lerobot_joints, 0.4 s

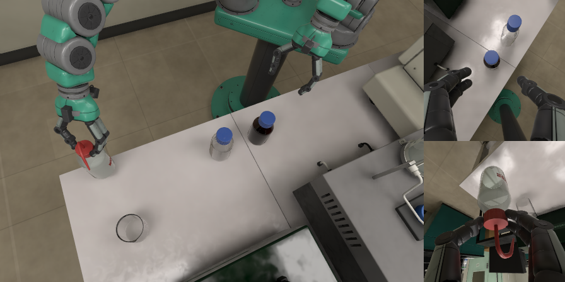R joints 18 19 -2 8 15 21 -118, 891 -368 199, 49 8 -87, -17 99 0, 33, tips 0 -24 144, 12 25 146, -12 26 146. L joints -18 0 -3 29 6 13 89, 529 56 253, 41 -11 -91, -26 -96 0, 79, tips 0 49 145, 12 -47 146, -12 -48 146. Camera 1020 -30 815, -39 -7 -92, -35 94 7
{"right_j1.pos": 17.9, "right_j2.pos": 18.8, "right_j3.pos": -2.0, "right_j4.pos": 8.2, "right_j5.pos": 15.4, "right_j6.pos": 21.2, "right_j7.pos": -117.5, "right_grip.pos": 26, "right_thumb_x.pos": 0.0, "right_thumb_y.pos": -24.3, "right_thumb_z.pos": 144.0, "right_index_x.pos": 11.5, "right_index_y.pos": 25.2, "right_index_z.pos": 145.6, "right_middle_x.pos": -11.5, "right_middle_y.pos": 26.3, "right_middle_z.pos": 146.1, "left_j1.pos": -17.6, "left_j2.pos": -0.2, "left_j3.pos": -2.8, "left_j4.pos": 29.4, "left_j5.pos": 6.4, "left_j6.pos": 12.8, "left_j7.pos": 89.3, "left_grip.pos": 63, "left_thumb_x.pos": 0.0, "left_thumb_y.pos": 48.7, "left_thumb_z.pos": 145.0, "left_index_x.pos": 11.5, "left_index_y.pos": -47.4, "left_index_z.pos": 146.5, "left_middle_x.pos": -11.5, "left_middle_y.pos": -47.8, "left_middle_z.pos": 146.4}

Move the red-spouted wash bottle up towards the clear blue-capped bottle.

{"right_j1.pos": 15.2, "right_j2.pos": 15.7, "right_j3.pos": -3.4, "right_j4.pos": 12.8, "right_j5.pos": 17.2, "right_j6.pos": 17.9, "right_j7.pos": -115.8, "right_grip.pos": 14, "right_thumb_x.pos": 0.0, "right_thumb_y.pos": 7.0, "right_thumb_z.pos": 129.3, "right_index_x.pos": 11.5, "right_index_y.pos": -0.3, "right_index_z.pos": 136.6, "right_middle_x.pos": -11.5, "right_middle_y.pos": -1.3, "right_middle_z.pos": 136.1, "left_j1.pos": -17.6, "left_j2.pos": -0.2, "left_j3.pos": -2.8, "left_j4.pos": 29.4, "left_j5.pos": 6.4, "left_j6.pos": 12.8, "left_j7.pos": 89.3, "left_grip.pos": 63, "left_thumb_x.pos": 0.0, "left_thumb_y.pos": 48.9, "left_thumb_z.pos": 145.0, "left_index_x.pos": 11.5, "left_index_y.pos": -47.4, "left_index_z.pos": 146.5, "left_middle_x.pos": -11.5, "left_middle_y.pos": -47.5, "left_middle_z.pos": 146.2}
